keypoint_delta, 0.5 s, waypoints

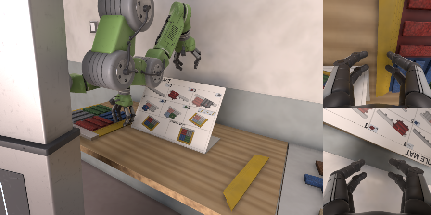R 134 105 1012, 27 83 49, -96 19 22, 54, tips 18 -35 147, 18 35 147, -18 35 146, -18 -35 147. L -176 408 993, -5 100 3, -83 -6 56, 42, tips 18 29 147, 18 -29 147, -18 -29 146, -18 29 146. Base. Camera 1227, 2 31 95, 100 -6 0

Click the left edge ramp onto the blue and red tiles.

R500501499503498500495500502t500500500i500500500m500500500r500500500 L499522499496499503504500498t500500500i500500500m500500500r500500500 B500500500
